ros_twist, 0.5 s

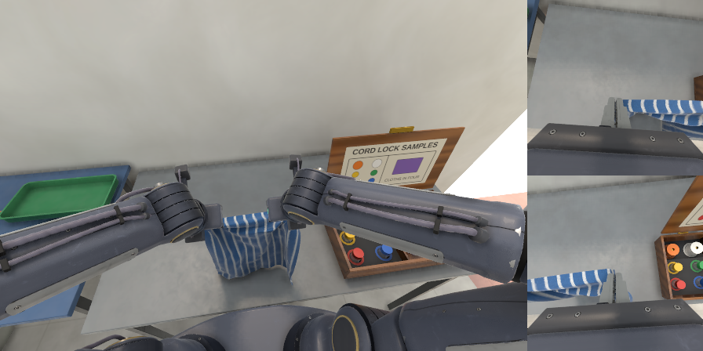R 341 -110 1080, 45 0 -89, 0 -100 0, 3. L 342 97 1080, 46 0 -89, 0 -100 0, 2. Base. Head -8 47. Camera 49 -10 1545, 67 -9 -73, -14 -99 0

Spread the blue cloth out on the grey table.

right_twist: {linear: {x: 0.155, y: -0.002, z: -0.158}, angular: {x: 0.00, y: 0.01, z: 0.00}}
right_gripper: {position: 0.000}
left_twist: {linear: {x: 0.154, y: -0.002, z: -0.158}, angular: {x: 0.00, y: 0.02, z: -0.02}}
left_gripper: {position: 0.002}
cmd_vel: {linear: {x: 0.000, y: 0.000}, angular: {z: 0.000}}
head: {pan: 0.00, tilt: 0.00}
